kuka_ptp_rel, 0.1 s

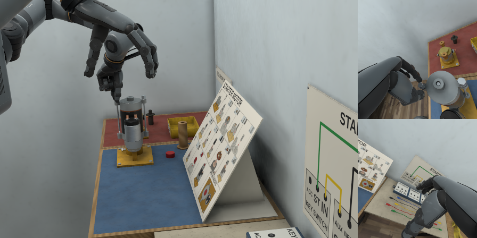R joints 57 79 -17 111 -102 96 -141, 503 -220 1285, 0 0 -100, 100 0 0, 96, tips 17 -13 122, 29 106 123, 6 107 125, -18 107 121. L joints 65 107 -75 119 -95 106 -25, 349 413 1063, 2 -2 -100, 61 -79 2, 8, tips 16 -29 123, 25 -64 124, 6 -45 64, -14 -42 57. Torso joints 735. Base. Camera 675 -1080 1461, -7 95 -31, 100 6 -5

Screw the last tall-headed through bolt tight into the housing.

R: PTP_REL {A1 0.11, A2 -0.05, A3 -0.06, A4 -0.12, A5 -0.01, A6 0.05, A7 -0.06}
L: PTP_REL {A1 -0.47, A2 -1.07, A3 -0.61, A4 -4.13, A5 5.82, A6 0.44, A7 8.47}
L: SET_ring({ring_x 0.0, ring_y -0.8, ring_z 1.3})
